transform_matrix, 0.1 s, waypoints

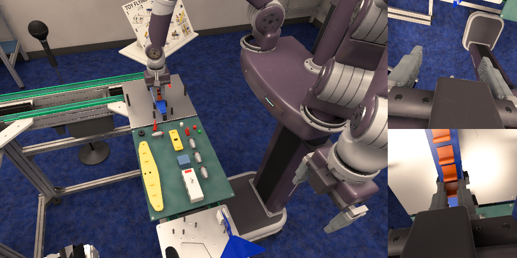R 429 -264 996, 0 0 -100, -100 1 0, 19. L 252 399 1234, 0 0 -100, 0 -100 0, 94. Base. Camera 563 522 1685, -23 -62 -75, -95 32 3
right matrix: -0.008 -1.000 -0.002 0.429 -1.000 0.008 0.000 -0.264 0.000 0.002 -1.000 0.996; gripper: 0.019
left matrix: 1.000 0.000 -0.002 0.252 0.000 -1.000 -0.001 0.399 -0.002 0.001 -1.000 1.234; gripper: 0.094
base: 0.000 0.000 0.000

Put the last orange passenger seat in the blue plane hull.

right matrix: -0.007 -1.000 -0.014 0.429 -1.000 0.008 -0.005 -0.264 0.005 0.014 -1.000 0.991; gripper: 0.009
left matrix: 1.000 0.000 -0.001 0.252 0.000 -1.000 -0.001 0.400 -0.001 0.001 -1.000 1.234
